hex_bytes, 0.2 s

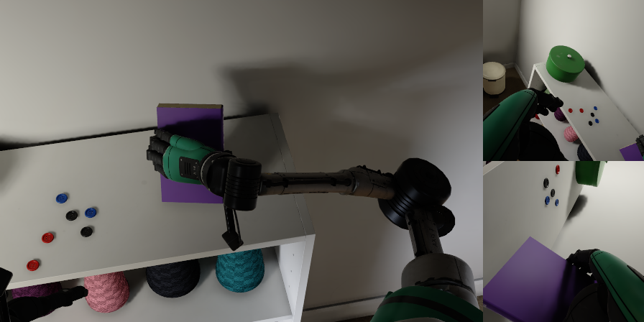R -70 986 801, 10 55 83, -99 8 7, 96, tips 16 -13 122, 22 111 121, 5 110 125, -12 110 120, -28 103 103. L -243 817 442, 34 57 75, 94 -29 -21, 96, tips 15 12 123, 21 -106 124, 4 -106 125, -13 -107 122, -28 -104 102. Camera 1104, 1 78 62, 100 -1 0

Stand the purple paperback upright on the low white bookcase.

7D878C85084E64685607A7FB7F17FF8008008008008008008097EE807800800800800800800800800800000800800800800800800800800800800800800800800800
